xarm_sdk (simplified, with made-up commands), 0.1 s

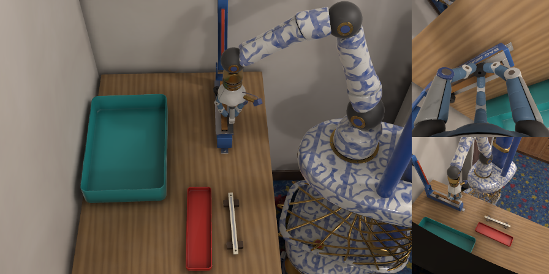R 464 75 91, 1 0 -100, 65 76 1, 18, tips 0 -17 147, 14 7 146, -15 10 146. Camera 159 1132 1448, 21 -56 -80, -94 -33 -2
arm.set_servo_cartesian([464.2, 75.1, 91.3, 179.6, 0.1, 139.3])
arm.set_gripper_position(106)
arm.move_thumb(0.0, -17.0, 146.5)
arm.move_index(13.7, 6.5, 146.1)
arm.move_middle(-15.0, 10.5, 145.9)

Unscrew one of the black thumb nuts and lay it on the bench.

arm.set_servo_cartesian([466.4, 71.6, 91.6, 179.7, 0.3, 168.7])
arm.set_gripper_position(18)
arm.move_thumb(0.0, -3.0, 140.0)
arm.move_index(-4.3, -0.7, 136.1)
arm.move_middle(-3.0, -1.6, 137.8)
